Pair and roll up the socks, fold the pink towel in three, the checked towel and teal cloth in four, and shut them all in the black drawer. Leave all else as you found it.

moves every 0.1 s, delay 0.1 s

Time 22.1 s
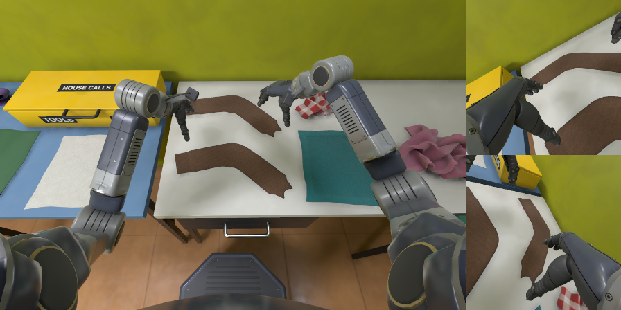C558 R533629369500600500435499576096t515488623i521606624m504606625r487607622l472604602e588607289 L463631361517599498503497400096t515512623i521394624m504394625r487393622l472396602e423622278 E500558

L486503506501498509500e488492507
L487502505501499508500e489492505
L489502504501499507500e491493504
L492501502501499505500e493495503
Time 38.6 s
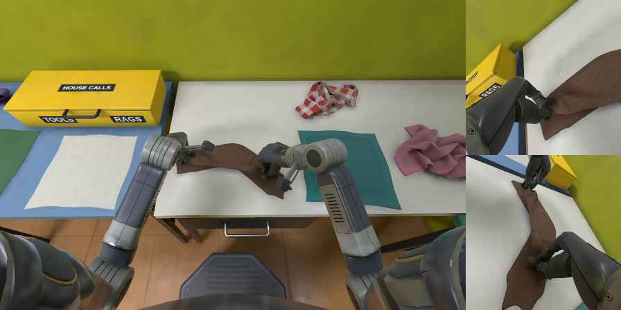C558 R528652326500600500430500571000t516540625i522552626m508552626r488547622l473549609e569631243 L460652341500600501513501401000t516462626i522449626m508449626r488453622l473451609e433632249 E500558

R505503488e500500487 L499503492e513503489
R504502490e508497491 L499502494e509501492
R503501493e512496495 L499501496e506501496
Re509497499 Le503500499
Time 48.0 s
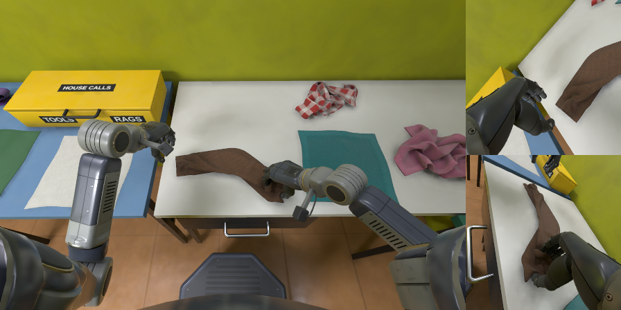C558 R532654315496600504428494569043t515517624i521575625m504574625r487574622l472577610e608607240 L450635337500600500475500403046t515484625i521423626m504422625r488422622l472420609e422629253 E500558

Rt500504500i500495500m500495500r500494500l500496500
R499501501t500504500i500495500m500495500r500494500l500496500
R498501501t500505500i500494500m500495500r500494500l500495500
R498501501t500505500i500494500m500496500r500494500l500495500
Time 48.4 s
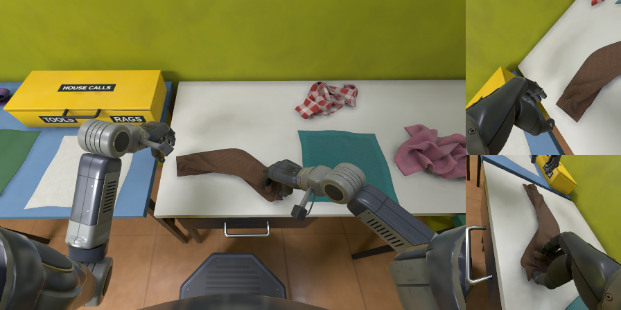C558 R532654315496600504428494569033t515521624i521570626m504569625r487567622l472573609e608608241 L450635337500600500475500403046t515484625i521423626m504422625r488422622l472420609e422629253 E500558

R498501501t500505500i500494500m500496500r500494500l500495500
R499501501500500500500t500505500i500494500m500496501r500494500l500494500
R499501501t500505500i500494500m500496501r500494500l500494500
R498501500t500505500i500493500m500495500r500494500l501494500
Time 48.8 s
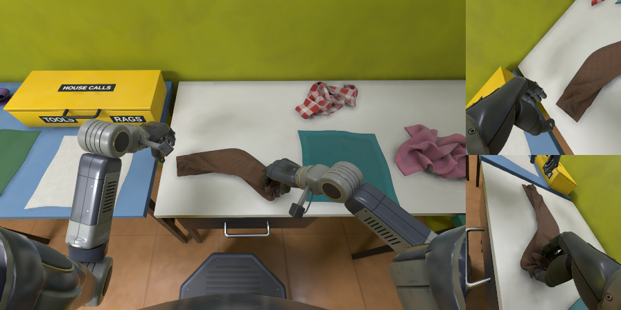C558 R531654316495600505428493569020t515527625i521563626m504563625r487559622l472565610e607609242 L450635337500600500475500403046t515484625i521423626m504422625r488422622l472420609e422629253 E500558

R498501500t499505500i500493500m500495500r500494500l501494500
R499501501t499506500i500492499m500495500r500494499l500494500
R499502501t500506500i500492499m500495500r500494499l500494500
R498502501t500507500i500492499m500495500r500495500l500494500
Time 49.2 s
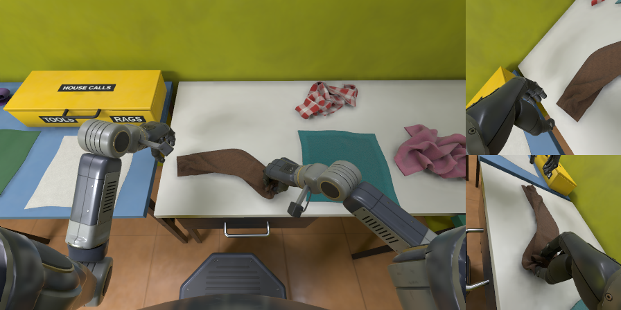C558 R530653317495600505428493569009t515532625i521555626m504557625r487551622l472557610e606610243 L450635337500600500475500403046t515484625i521423626m504422625r488422622l472420609e422629253 E500558

Rt500508499i500493498m500495500l500494500
R499502500t500504499i500494498m500495500l500494499
Ri499497499m500494499
R500502499t500513497i499496499m500498499
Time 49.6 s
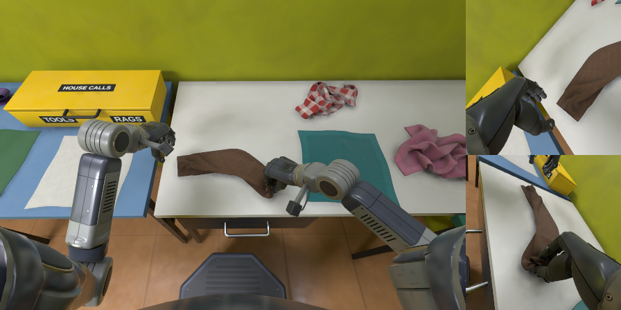C558 R529653318495600505428493569005t515531626i522551626m504552626r487548622l472550609e606610244 L450635337500600501475500403046t515484625i521423626m504422625r488422622l472420609e422629253 E500558

Rt502527491i498489496m501496497
Rt504540482i498481491m501492495
Rt506548473i497475487m501488493
hold
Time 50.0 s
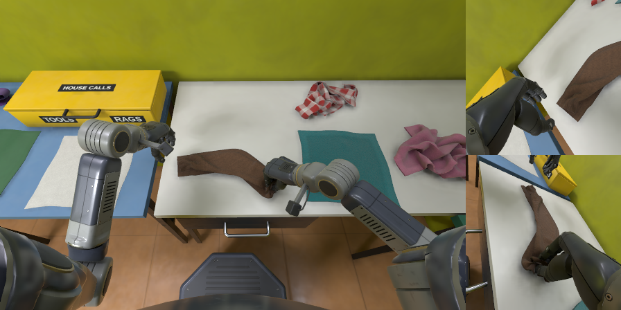C558 R529653318495600505428493569003t515535625i521552626m503553625r487548622l472549609e606610244 L450635337500600500475500403046t515484625i521423626m504422625r488422622l472420609e422629253 E500558

hold
Rm503488494
hold
hold
R499499500498500498500
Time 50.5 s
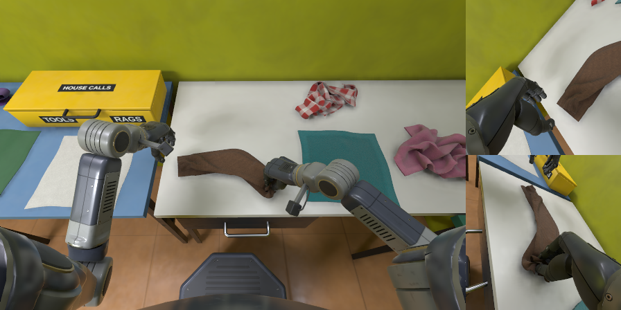C558 R529653318495600505428493569002t515536625i521552626m502553625r487548622l472549609e606610244 L450635337500600501475500403046t515484625i521423626m504422625r488422622l472420609e422629253 E500558

R498496501495500496500
R497492502493499493500
R496490503491499490500
R495490503490499489500t507547474i497474487m503487494
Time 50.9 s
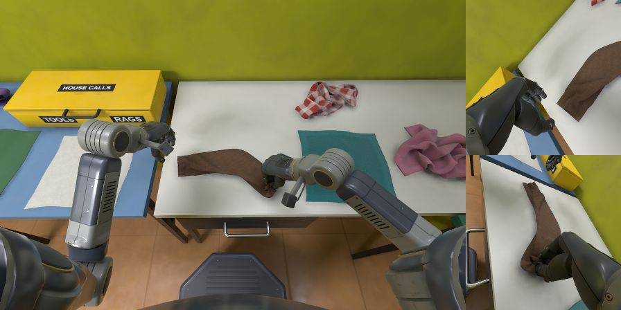C558 R528651318506600494427508568001t515536625i522552626m502552625r487548622l472549609e604611255 L449635337500600500475500403046t515484625i521423626m504422625r488422622l472420609e422629253 E500558

R495492503490499489500
R495494504490499488500m504487494
R494495504490499488500t507548473i497473486
R494496504491499489500m503487493
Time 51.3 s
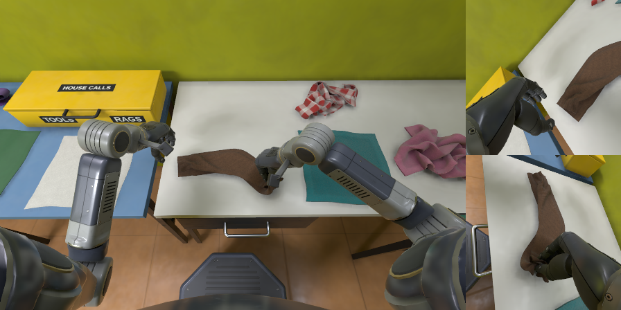C558 R527648320523595479430531564001t515536626i521552626m504552626r487547622l472549609e599608275 L450635337500600500475500403046t515484625i521423626m504422625r488422622l472420609e422629253 E500558

R494497505491499489500
R494498505490499489500m499486493
R494499505490499489500
R493499505490499489500
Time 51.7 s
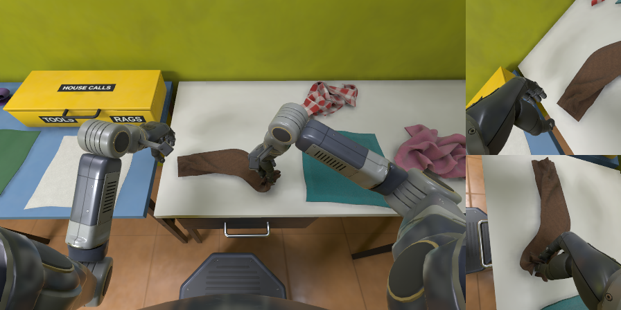C558 R525647321539586466436552557001t516536626i522551626m509552625r487547622l472549609e591602291 L450635337500600500475500403046t515484625i521423626m504422625r488422622l472420609e422629253 E500558

R493500504490499489500
R494501504491499489500
R495502505491499489500
R495503505491499488500
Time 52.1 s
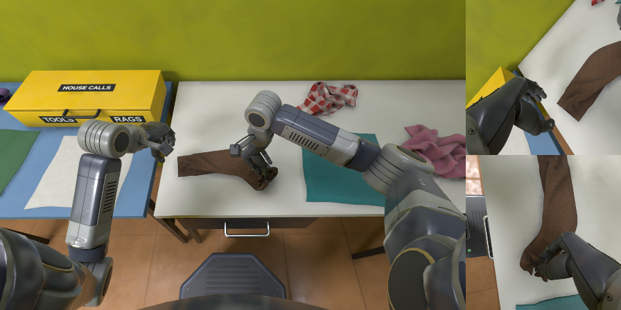C558 R523647323551574456444567548001t516535626i522551626m509552625r487547622l472549609e583598299 L450635337500600500475500403046t515484625i521423626m504422625r488422622l472420609e422629253 E500558

R494504505490499488500
R494506504490499489500
R494507504491499489500
R495507503492499490500
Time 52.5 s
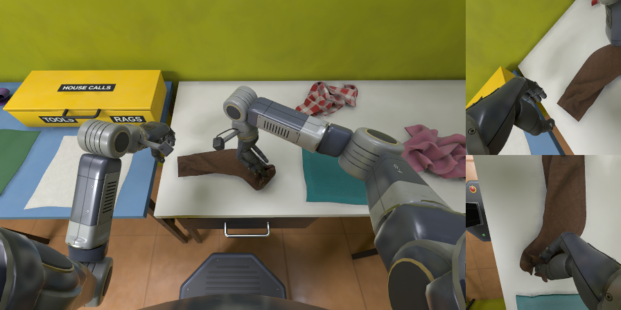C558 R521648325563556446457583536001t516535626i522551626m508551625r487547622l472549609e570595307 L450635337500600500475500403046t515484625i521423626m504422625r488422622l472420609e422629253 E500558

R496506503493499491500
R498505502495500494500
R498503501497500496500
hold
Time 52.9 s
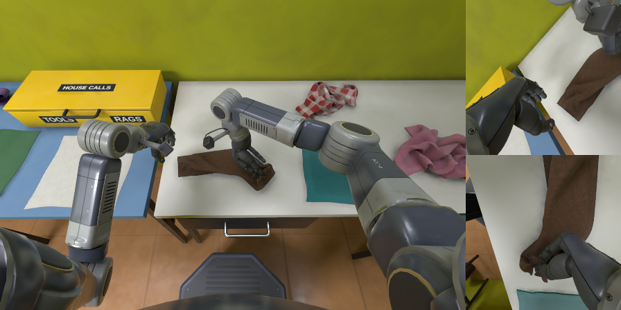C558 R520650326569543442467590527001t516535626i522551626m508551625r487547622l472549609e559593310 L450635337500600500475500403046t515484625i521423626m504422625r488422622l472420609e423629253 E500558

hold
R501501499
hold
Rt505548473
Rt503537482i498483492m496493496r500504500l499505501
Rt501513494i499503499m496505499r500511500l499512501
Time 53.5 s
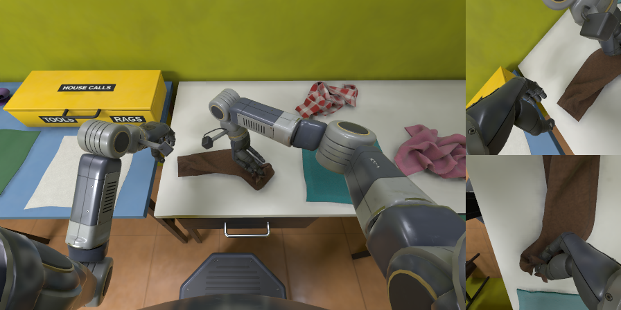C558 R519650327570542442468591527001t516535626i521550626m508551625r487547622l472549609e557593311 L450635337500600500475500403046t515484625i521423626m504422625r488422622l472420609e422629253 E500558

R501501500t500495498i500508499m498513500r500514500l501514500
R501501500t500493499i501514500m499515501r501509499l501511500
Rt499492499i501514499m499517502r500509500l500507500
Ri500508500m499518503r500507500l500505500
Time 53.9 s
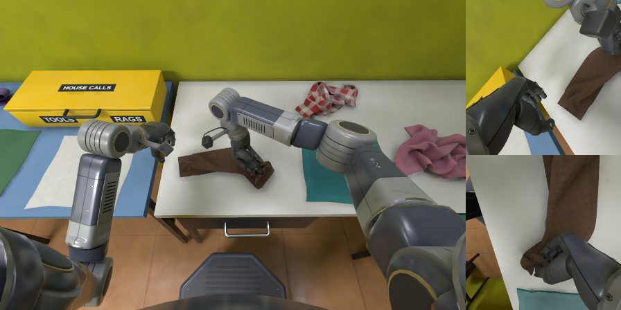C558 R519650327570542442468591527010t516531624i521559625m505554623r487560622l472563609e558593312 L450635337500600501475501403046t515484625i521423626m504422625r488422622l472420609e422629253 E500558

Rt500499500i500501500m499519503r500506500
Rm499519503r500504500
Rm499520503r500504500
R500506500t500501500m499520502
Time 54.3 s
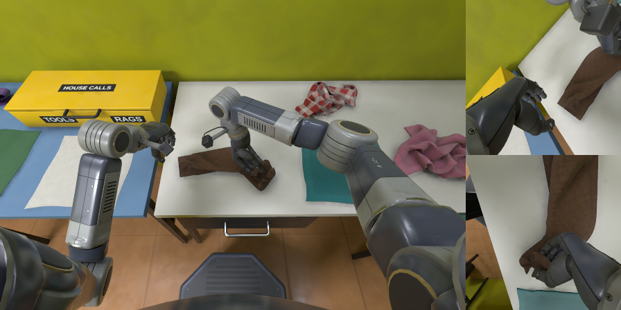C558 R519649327569543443467590528020t515527624i521566625m504559624r488566621l472568609e558592312 L450635338500600501475501403046t515484625i521423626m504422625r488422622l472420609e422629254 E500558

Rm499520502
Rm499521502r500502501
R500507500m499521503
Rm499522503r500501501
